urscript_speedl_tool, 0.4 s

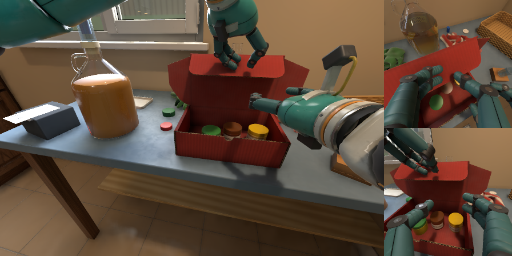R 170 111 300, -1 15 99, 100 -1 2, 55, tips 0 -36 145, 12 36 147, -12 36 146. L 120 55 388, 45 72 53, 77 -1 -64, 20, tips 0 20 145, 12 -18 147, -12 -18 147. Base. Head 12 32. Camera 286, 0 53 85, 100 0 0

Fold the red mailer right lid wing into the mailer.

speedl(in_tool([0.047, 0.069, 0.045, 0.30, -0.46, -0.40]), a=5) # right
rq_move(164) # right
set_thumb([0.000, 0.000, 0.001]) # right
set_index([0.000, -0.006, 0.001]) # right
set_middle([0.000, -0.004, 0.001]) # right
speedl(in_tool([0.003, 0.000, -0.118, 0.00, 0.00, 0.00]), a=5) # left
rq_move(189) # left
set_thumb([0.000, 0.020, 0.001]) # left
set_index([0.000, -0.023, 0.001]) # left
set_middle([0.000, -0.029, -0.001]) # left
set_base([0.000, 0.000, 0.000])
set_head([0.00, 0.00])
